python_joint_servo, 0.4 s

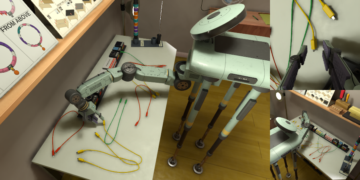R joints -13 103 -99 48 122 -110 132, 672 377 63, -38 -15 -91, 85 34 -41, 36. Torso joints 583. Base. Camera 262 877 984, 21 -64 -73, -95 -31 -1
arm.servo_j([-0.233, 1.800, -1.736, 0.846, 2.129, -1.918, 2.306])
arm.gripper.move(0.036)
torso.move(0.583)
base.move(0.000, 0.000, 0.000)

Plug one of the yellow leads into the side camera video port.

arm.servo_j([-0.240, 1.779, -1.767, 0.898, 2.117, -1.878, 2.255])
arm.gripper.move(0.021)
